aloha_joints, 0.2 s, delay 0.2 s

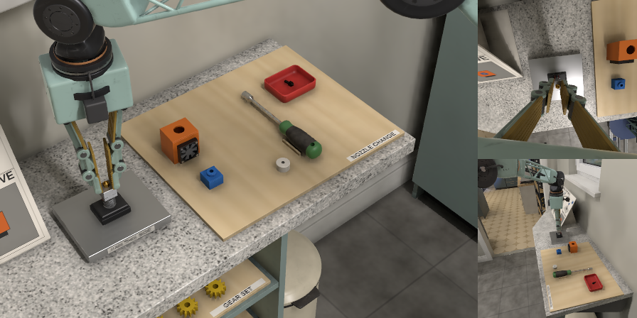R joints 49 63 47 0 70 -121, 726 -794 106, 0 0 -100, -95 30 0, 17. Torso joints 146. Base. Camera 1123 78 1053, -44 -56 -70, -78 62 -1
[0.851, 1.106, 0.818, -0.001, 1.222, -2.115, 0.10, 0.146, 0.000, 0.000, 0.000]

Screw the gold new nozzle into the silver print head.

[0.850, 1.105, 0.821, -0.002, 1.220, -2.380, 0.10, 0.146, 0.000, 0.000, 0.000]
